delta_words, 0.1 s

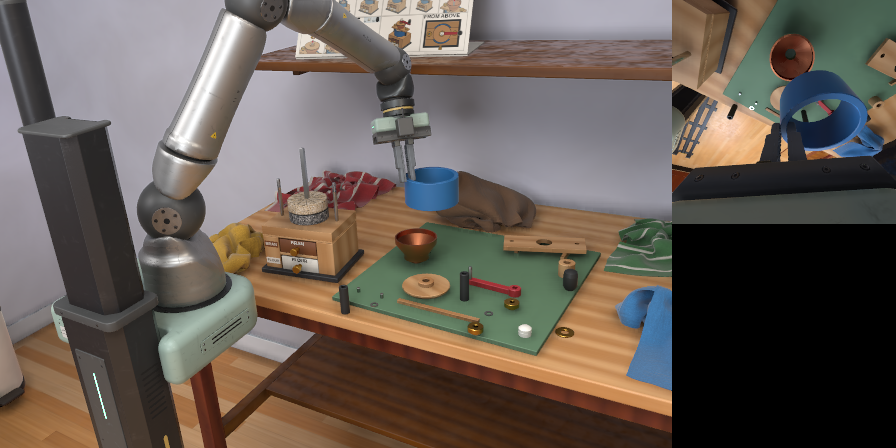R 110 426 1232, 7 93 -35, 98 0 18, 8. Base. Camera 649, -3 39 92, 100 8 0

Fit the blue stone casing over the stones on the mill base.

R left 38 up 33 away 11 cw 1 close 8 B500500500
